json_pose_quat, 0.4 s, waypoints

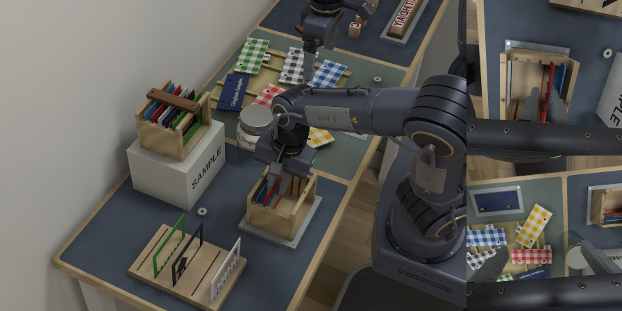R 377 4 254, 0 0 -100, 0 100 0, 110. L 358 244 99, 11 0 -99, 99 5 11, 16. Base. Camera 54 1018 1027, 33 -62 -71, -89 -46 0
{"right": {"position": [0.377, 0.004, 0.254], "rotation": [0.001, 0.000, -1.000, 0.001], "gripper": 0.110}, "left": {"position": [0.358, 0.244, 0.099], "rotation": [0.039, 0.687, 0.725, 0.039], "gripper": 0.016}, "base": [0.000, 0.000, 0.000]}

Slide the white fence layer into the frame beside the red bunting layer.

{"right": {"rotation": [0.001, 0.000, -1.000, 0.000]}, "left": {"position": [0.362, 0.258, 0.139], "rotation": [0.041, 0.687, 0.725, 0.036]}}
